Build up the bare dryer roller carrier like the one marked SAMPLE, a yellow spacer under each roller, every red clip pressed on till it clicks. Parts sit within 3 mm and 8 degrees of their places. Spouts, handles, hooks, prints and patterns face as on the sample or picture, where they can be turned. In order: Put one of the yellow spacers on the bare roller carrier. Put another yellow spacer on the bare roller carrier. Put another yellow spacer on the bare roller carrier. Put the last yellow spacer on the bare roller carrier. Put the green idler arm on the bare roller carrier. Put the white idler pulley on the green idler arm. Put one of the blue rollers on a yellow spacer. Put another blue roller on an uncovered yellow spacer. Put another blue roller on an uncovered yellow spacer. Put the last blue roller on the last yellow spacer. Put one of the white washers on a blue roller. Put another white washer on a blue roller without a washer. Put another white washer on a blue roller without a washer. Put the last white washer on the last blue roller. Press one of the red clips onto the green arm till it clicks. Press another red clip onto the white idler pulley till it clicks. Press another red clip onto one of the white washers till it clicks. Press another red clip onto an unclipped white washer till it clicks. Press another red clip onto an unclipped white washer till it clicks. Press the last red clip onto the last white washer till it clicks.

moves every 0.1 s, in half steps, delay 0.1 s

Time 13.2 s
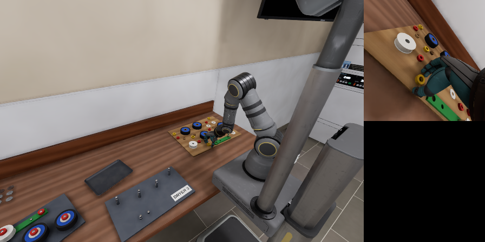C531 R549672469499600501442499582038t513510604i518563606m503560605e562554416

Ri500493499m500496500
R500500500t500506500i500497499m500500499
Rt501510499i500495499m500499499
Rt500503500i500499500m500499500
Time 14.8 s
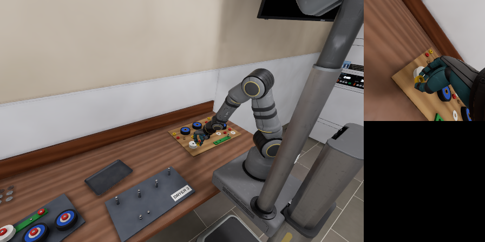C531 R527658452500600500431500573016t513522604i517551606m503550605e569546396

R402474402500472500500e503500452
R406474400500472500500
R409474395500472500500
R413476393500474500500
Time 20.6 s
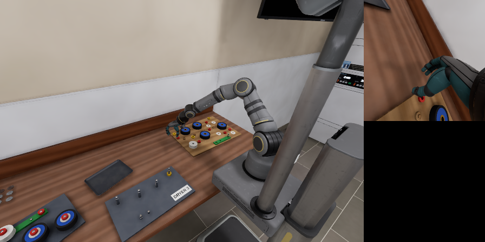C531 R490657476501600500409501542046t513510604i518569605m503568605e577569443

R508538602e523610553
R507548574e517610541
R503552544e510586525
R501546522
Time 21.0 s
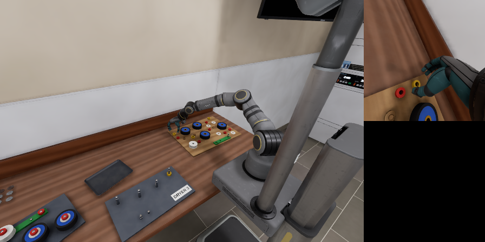C531 R492663494500600500409500542046t513510604i518569605m503568605e582588454

R500530508
hold
hold
hold
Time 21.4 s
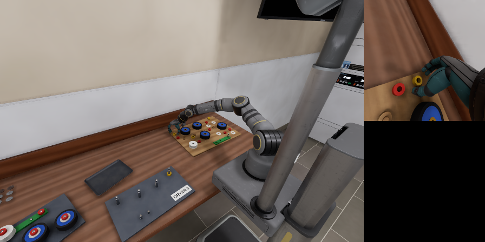C531 R492669497500600500409500542046t513510604i518569605m503568605e583596455

hold
hold
hold
R500498498
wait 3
R502510500t500504500i500497500m500497500
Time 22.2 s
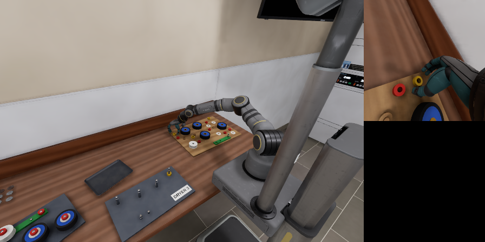C531 R491669497500600500409500542046t513510604i518569605m503568605e582595455

R504518500t500510500i500491500m500492500
Rt500513500i500488500m500488500
Rt500512500i500488500m500488500
R502502500t500505500i500495500m500495500
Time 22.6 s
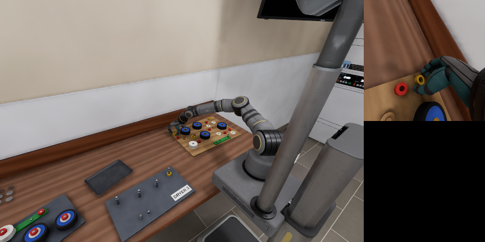C531 R492671497500600500409500542032t513517604i518561605m503562605e582596456

Rt500504499i499498500
Rt501509498i499495499m500498499
Rt501511497i499494498m500497499
R500500502
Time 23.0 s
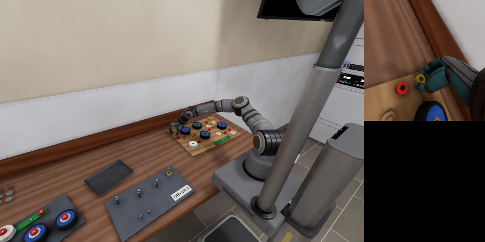C531 R492671497500600500409500542020t513523604i518556605m503556605e582596456

R500498502i500493498m500497499
R500486500
R500470492
R496452468
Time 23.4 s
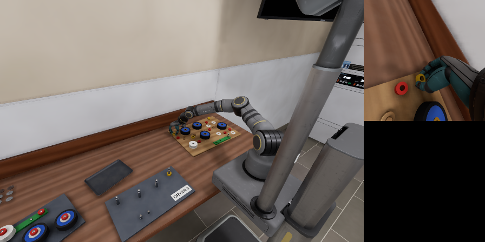C531 R492671497500600500409500542017t513525604i518555605m503554604e582596456

R490444438500498500500
R484448407
R481460383500496500500
R480470369498496500500
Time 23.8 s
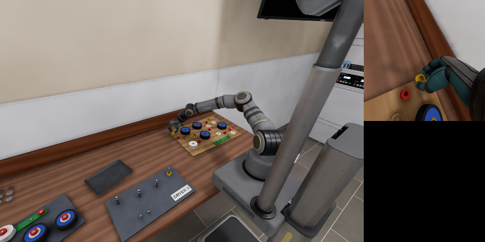C531 R490663488500600501409500541017t513525604i518555605m503554604e584587454

R480476365498494500500
R480478365498494500500
R480480363500494500500
R478480363500494500500
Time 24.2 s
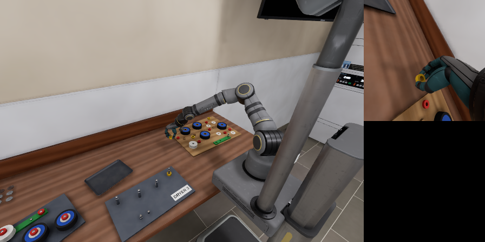C531 R487658466500600500408500539017t513525604i518555605m503554604e581574447

R478480363500492500500
R478480365498492500500
R478480363498492500500
R480480365498494500500
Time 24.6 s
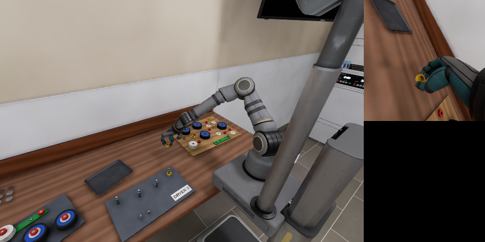C531 R483655443500600501406500535017t513525604i518555605m503554604e575566440

R478480363500494500500
R478480365500494500500
R478480365500492500500
R478482365e454500467
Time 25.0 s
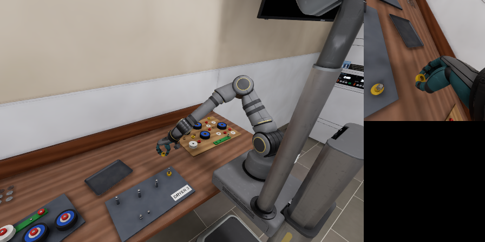C531 R480652420500600500405500531017t513525604i518555605m503554604e569562433

R480484369500494500500
R481496379
R484508397500496500500
R489524427
